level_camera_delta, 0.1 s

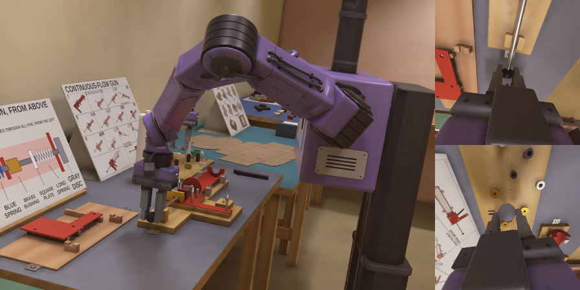R -83 416 1868, -3 100 -4, 99 3 -14, 36. L -101 446 1225, -1 100 -1, 96 0 -28, 23. Base. Camera 492, 2 21 98, 99 -12 0

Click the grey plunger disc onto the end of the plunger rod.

R513491453478502504464 L500500500500500500477 B500500500
